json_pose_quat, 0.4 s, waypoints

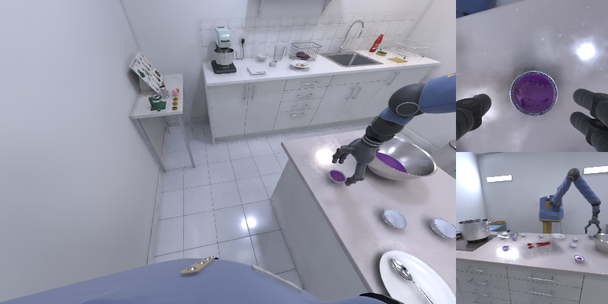R 625 -442 83, -1 -1 -100, 100 7 -1, 98, tips 0 -61 177, 15 59 178, -15 59 178. Base. Head 10 48. Camera 134 6 665, 65 12 -75, 18 -98 -1
{"arm": {"position": [0.625, -0.442, 0.083], "rotation": [0.000, 0.684, 0.730, -0.005], "gripper": 0.098, "thumb": [0.000, -0.061, 0.177], "index": [0.015, 0.059, 0.178], "middle": [-0.015, 0.059, 0.178]}, "base": [0.000, 0.000, 0.000], "head": [0.181, 0.840]}

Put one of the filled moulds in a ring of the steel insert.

{"arm": {"position": [0.625, -0.443, 0.076], "rotation": [0.002, 0.684, 0.730, -0.003], "index": [0.015, 0.060, 0.178], "middle": [-0.015, 0.060, 0.178]}}
